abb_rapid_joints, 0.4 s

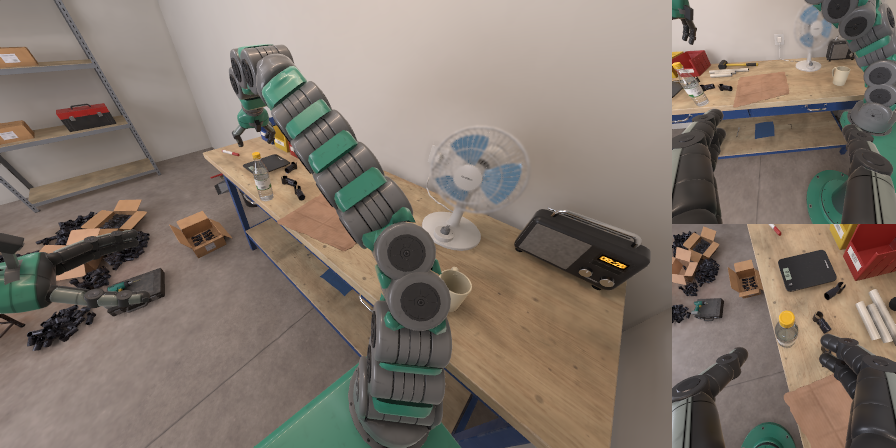R joints 40 13 -19 4 29 27 95, 835 -253 296, 57 -4 -82, -5 -100 1, 80, tips 0 -49 146, 12 48 147, -12 48 147. L joints 13 0 27 28 13 25 -12, 426 111 284, 8 -92 -39, -100 -6 -8, 126, tips 0 75 145, 12 -74 147, -12 -74 147. Camera 20 -47 599, 62 -42 -66, -56 -83 0
T_ROB_R: MoveAbsJ [39.7,13.2,-19.4,3.5,28.6,26.9,95.0], vmax, fine, tool0;
T_ROB_R: g_MoveTo 80.0;
T_ROB_R: Set_thumb [0.0,-49.2,145.8];
T_ROB_R: Set_index [11.5,47.9,146.8];
T_ROB_R: Set_middle [-11.5,47.9,146.8];
T_ROB_L: MoveAbsJ [13.3,-0.4,27.2,28.2,12.7,25.2,-12.1], vmax, fine, tool0;
T_ROB_L: g_MoveTo 126.1;
T_ROB_L: Set_thumb [0.0,75.1,145.4];
T_ROB_L: Set_index [11.5,-74.1,146.5];
T_ROB_L: Set_middle [-11.5,-74.1,146.5];

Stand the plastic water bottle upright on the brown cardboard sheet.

T_ROB_R: MoveAbsJ [37.4,13.6,-18.3,4.0,26.8,26.3,94.5], vmax, fine, tool0;
T_ROB_R: g_MoveTo 80.4;
T_ROB_R: Set_thumb [0.0,-49.4,145.0];
T_ROB_R: Set_index [11.5,48.1,146.8];
T_ROB_R: Set_middle [-11.5,48.1,146.8];
T_ROB_L: MoveAbsJ [13.2,-0.3,27.2,28.2,12.7,25.3,-12.1], vmax, fine, tool0;
